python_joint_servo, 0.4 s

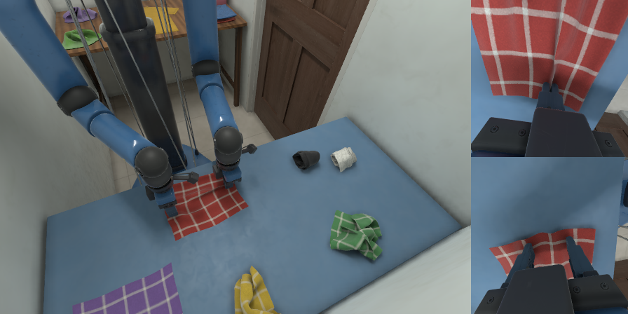R joints -32 7 88 0 -94 120, 419 -8 771, 0 0 -100, -100 -2 0, 57. L joints -5 -5 99 0 -95 -81, 403 189 763, -1 0 -100, -100 -7 0, 2. Torso joints 699. Base. Camera 786 62 1444, -57 22 -79, 33 94 2
right.servo_j([-0.552, 0.115, 1.531, -0.002, -1.645, 2.099])
right.gripper.move(0.057)
left.servo_j([-0.083, -0.085, 1.732, -0.003, -1.653, -1.416])
left.gripper.move(0.002)
torso.move(0.699)
base.move(0.000, 0.000, 0.000)

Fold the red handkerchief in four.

right.servo_j([-0.554, 0.115, 1.532, -0.002, -1.645, 2.101])
left.servo_j([-0.082, -0.085, 1.743, 0.000, -1.666, -1.418])
left.gripper.move(0.004)
